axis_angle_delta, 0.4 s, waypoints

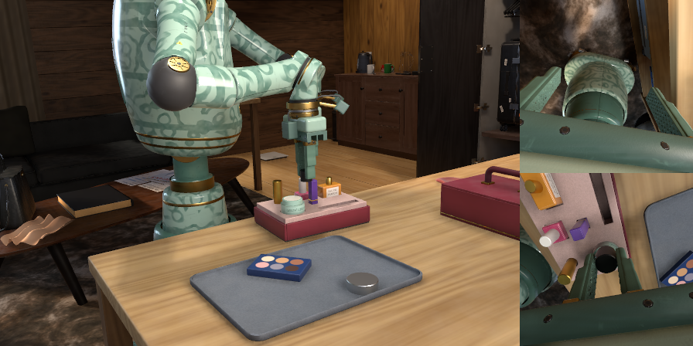R 292 -344 134, 1 -1 -100, 37 -93 1, 25. L 347 23 114, 0 0 -100, 0 -100 0, 110. Base. Camera 185 -1395 394, 1 97 -24, 100 -2 -5

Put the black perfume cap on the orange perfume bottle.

right position: 4.9 7.7 2.2; rotation: 0.11 0.30 -0.95 1.3; gripper: 0.0
left position: 0.1 0.0 0.1; rotation: -0.95 0.29 0.08 0.1
base: 0.0 0.0 0.0
